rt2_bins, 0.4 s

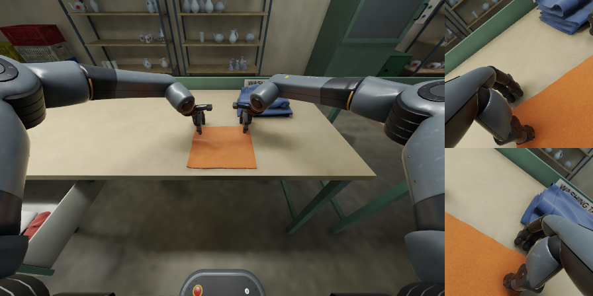R 700 -101 817, -1 9 -100, 100 0 -1, 53, tips 17 12 124, 27 81 125, 6 82 124, -16 82 121. L 691 103 818, 0 -9 -100, -100 0 0, 54, tips 17 -11 124, 27 -82 124, 6 -82 125, -16 -83 121. Base. Head 0 45. Camera 130 0 1238, 71 0 -71, 0 -100 0

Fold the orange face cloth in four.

0 126 128 128 128 128 128 142 128 133 128 128 124 128 128 124 128 128 124 128 125 127 128 128 128 128 139 128 124 128 128 131 128 128 132 128 128 132 128 128 128 128 128 128
